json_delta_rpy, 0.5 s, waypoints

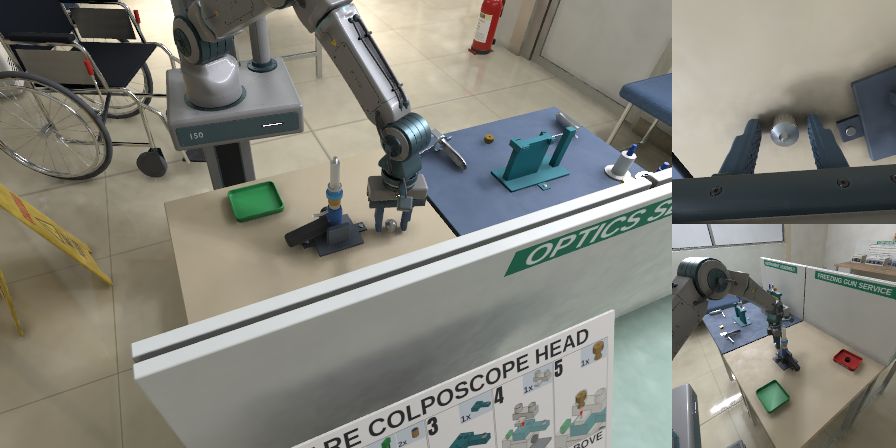R 591 311 17, -1 0 -100, -19 -98 0, 44. Base. Camera 1160 16 676, -66 20 -72, 28 96 1

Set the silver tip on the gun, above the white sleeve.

{"arm": {"position": {"x": -0.3, "y": -0.2, "z": 0.0}, "grip": 0.00}}
